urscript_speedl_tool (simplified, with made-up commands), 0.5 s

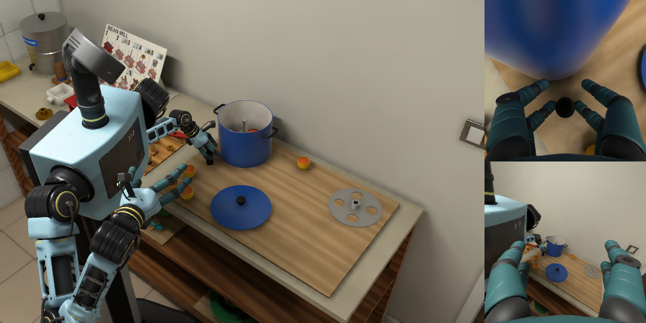R -192 771 817, 28 10 96, 93 -27 -24, 112, tips 19 -66 131, 19 66 131, -19 66 131, -19 -66 131. L -122 1290 1514, 52 85 14, 25 0 -97, 46, tips 19 31 131, 19 -31 131, -19 -21 130, -19 21 130. Base. Camera 1363, 0 66 75, 100 0 0

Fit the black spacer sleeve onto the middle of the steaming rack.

right: speedl(in_tool([0.000, 0.000, 0.000, 0.00, 0.00, 0.00]), a=5)
right: rq_move(0)
right: set_thumb([0.000, 0.000, 0.000])
right: set_index([0.000, 0.000, 0.000])
right: set_middle([0.000, 0.000, 0.000])
right: set_ring([0.000, 0.000, 0.000])
left: speedl(in_tool([0.029, 0.000, -0.044, 0.00, 0.00, 0.00]), a=5)
left: rq_move(150)
left: set_thumb([0.000, 0.000, 0.000])
left: set_index([0.000, 0.000, 0.000])
left: set_middle([0.000, 0.003, -0.001])
left: set_ring([0.000, -0.003, -0.001])
set_base([0.000, 0.000, 0.000])
